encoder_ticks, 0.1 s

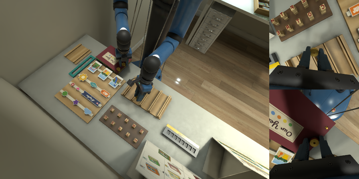R joints -48 -2 105 0 -103 -4, 311 37 41, 0 0 -100, -79 62 0, 32. L joints 10 -8 119 0 -91 140, 448 280 94, 34 6 -94, -47 -86 -22, 24. Torso joints 726. Base. Camera 729 433 788, -39 -25 -89, -67 74 8
1507,2027,3246,2048,871,1998,32,2161,1959,3399,2047,1014,3637,24,726,0,0,2048

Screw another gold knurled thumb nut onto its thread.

1507,2027,3247,2048,870,1697,32,2161,1958,3399,2047,1014,3637,0,726,0,0,2048
